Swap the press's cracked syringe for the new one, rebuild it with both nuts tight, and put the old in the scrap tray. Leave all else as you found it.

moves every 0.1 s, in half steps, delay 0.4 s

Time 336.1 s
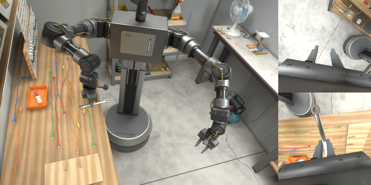C547 R457736445500600501541501409013e410647483 L622771406481598488444500583040e636677476

B507500502
B507500503
B508500504
B508500504
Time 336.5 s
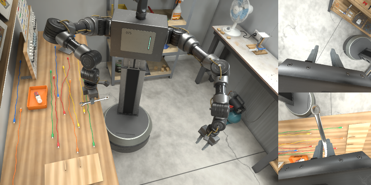C547 R457736445500600500541500409013e412647480 L622771405481597488444500583040e634678473

B509500504
B510500504
B511500504
B511500504
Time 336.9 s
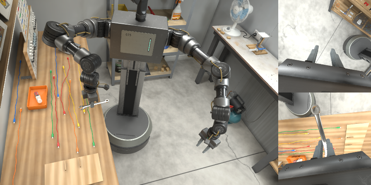C547 R459735442500600500542500409013e412647476 L624770404482597487443500582040e635678471

B511500505
B511500505
B511500505
B511500504
